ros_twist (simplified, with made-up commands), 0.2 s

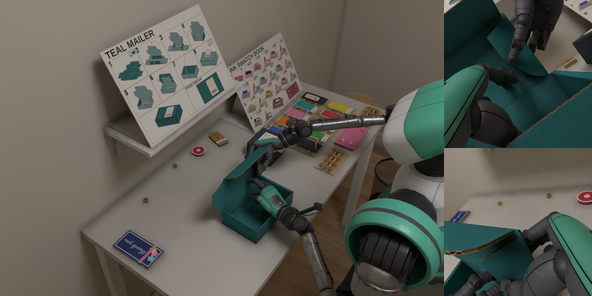R 554 -44 127, -9 82 -57, 99 10 -1, 22, tips 14 17 124, 23 54 126, 6 53 125, -10 40 66, -21 39 60. L 496 -4 55, 70 -19 -68, -66 18 -73, 96, tips 15 7 123, 24 -106 124, 6 -106 125, -10 -40 66, -21 -39 59. Base. Camera -13 855 1112, 47 -60 -64, -80 -60 -1

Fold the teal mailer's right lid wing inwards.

right_twist: {linear: {x: 0.000, y: 0.000, z: 0.000}, angular: {x: 0.00, y: 0.00, z: 0.00}}
right_gripper: {position: 0.000}
right_thumb: {thumb_x: 0.007, thumb_y: 0.064, thumb_z: -0.029}
right_index: {index_x: -0.007, index_y: -0.032, index_z: -0.021}
right_middle: {middle_x: -0.005, middle_y: -0.038, middle_z: -0.024}
right_ring: {ring_x: 0.000, ring_y: 0.000, ring_z: 0.000}
right_little: {little_x: 0.005, little_y: 0.000, little_z: -0.005}
left_twist: {linear: {x: 0.000, y: 0.000, z: 0.000}, angular: {x: 0.00, y: 0.00, z: 0.00}}
left_gripper: {position: 0.096}
left_thumb: {thumb_x: 0.000, thumb_y: 0.000, thumb_z: 0.000}
left_index: {index_x: 0.000, index_y: 0.000, index_z: 0.000}
left_middle: {middle_x: 0.000, middle_y: 0.000, middle_z: 0.000}
left_ring: {ring_x: 0.000, ring_y: 0.000, ring_z: 0.000}
left_little: {little_x: 0.000, little_y: 0.000, little_z: 0.000}
cmd_vel: {linear: {x: 0.000, y: 0.000}, angular: {z: 0.00}}
